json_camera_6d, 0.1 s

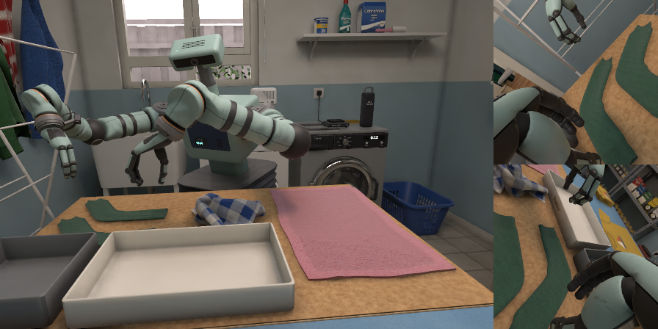R -456 19 778, 3 97 24, 66 16 -73, 33, tips 13 16 105, 18 62 105, 4 62 105. L -219 35 693, 0 97 25, 99 -2 11, 33, tips 13 -16 105, 18 -62 105, 4 -62 105. Base. Camera 1161, -2 -97 -25
{"right": {"position": [-0.456, 0.019, 0.778], "rotation": [0.750, -0.185, 0.635, 0.660, 0.160, -0.734], "gripper": 0.033, "thumb": [0.013, 0.016, 0.105], "index": [0.018, 0.062, 0.105], "middle": [0.004, 0.062, 0.105]}, "left": {"position": [-0.219, 0.035, 0.693], "rotation": [-0.115, -0.252, 0.961, 0.993, -0.025, 0.113], "gripper": 0.033, "thumb": [0.013, -0.016, 0.105], "index": [0.018, -0.062, 0.105], "middle": [0.004, -0.062, 0.105]}, "base": [0.000, 0.000, 0.000]}

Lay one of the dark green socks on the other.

{"right": {"position": [-0.457, 0.019, 0.778], "rotation": [0.750, -0.185, 0.635, 0.660, 0.158, -0.734], "gripper": 0.033, "thumb": [0.013, 0.017, 0.104], "index": [0.018, 0.062, 0.105], "middle": [0.004, 0.062, 0.105]}, "left": {"position": [-0.220, 0.035, 0.693], "rotation": [-0.116, -0.250, 0.961, 0.993, -0.025, 0.113], "gripper": 0.033, "thumb": [0.013, -0.017, 0.104], "index": [0.018, -0.062, 0.105], "middle": [0.004, -0.062, 0.105]}, "base": [0.010, 0.009, -0.023]}
